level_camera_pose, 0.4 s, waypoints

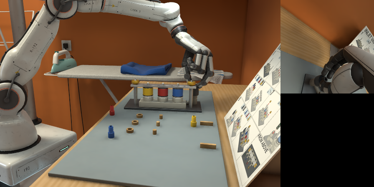R 208 220 971, -12 98 -17, 85 1 -53, 15, tips 24 50 175, 33 85 177, 9 88 178, -14 57 94, -30 56 84. Base. Camera 320, 0 26 97, 100 1 0
R552555493488598483585501447015t500500500i500500500m500500500r500500500l500500500 B500500500

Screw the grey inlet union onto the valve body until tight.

R552555493499598480600500496023t497495501i500503501r500500499l500500499
